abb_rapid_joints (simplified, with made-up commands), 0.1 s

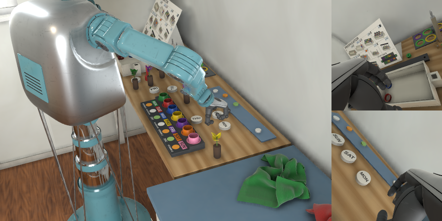R joints 35 86 -80 117 9 -40 94, 343 -436 91, 0 0 -100, 96 -27 0, 20, tips 17 22 106, 17 72 107, 7 43 74. L joints 18 57 -8 112 45 -77 28, 471 400 243, 0 0 -100, -100 -8 0, 47, tips 15 -16 125, 21 -78 126, 4 -78 126. Torso joints 414. Base. Camera -688 -1311 983, 56 64 -52, 72 -69 -8
T_ROB_R: MoveAbsJ [35.3,86.2,-80.5,116.9,8.7,-40.4,94.3], v10, fine, tool0;
T_ROB_R: g_MoveTo 20.2;
T_ROB_R: Set_thumb [16.6,22.4,106.3];
T_ROB_R: Set_index [16.7,71.8,107.4];
T_ROB_R: Set_middle [6.6,43.2,74.4];
T_ROB_L: MoveAbsJ [18.5,56.8,-8.2,111.7,45.2,-76.6,27.8], v10, fine, tool0;
T_ROB_L: g_MoveTo 47.1;
T_ROB_L: Set_thumb [15.1,-15.7,124.8];
T_ROB_L: Set_index [21.1,-77.5,125.8];
T_ROB_L: Set_middle [3.9,-78.2,125.5];
Set_torso [414.3];
Set_base [0.0,0.0,0.0];

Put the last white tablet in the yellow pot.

T_ROB_R: MoveAbsJ [44.6,81.2,-83.3,107.4,19.4,-41.7,89.5], v400, fine, tool0;
T_ROB_R: Set_thumb [16.5,22.3,105.7];
T_ROB_R: Set_index [16.8,72.0,107.3];
T_ROB_R: Set_middle [6.6,43.3,74.6];
T_ROB_L: MoveAbsJ [18.6,56.8,-8.2,111.7,45.3,-76.7,27.8], v10, fine, tool0;
T_ROB_L: g_MoveTo 47.0;
T_ROB_L: Set_thumb [15.4,-15.0,124.8];
T_ROB_L: Set_index [21.1,-77.3,125.8];
T_ROB_L: Set_middle [4.0,-77.8,125.5];
Set_base [-0.1,-0.1,0.0];
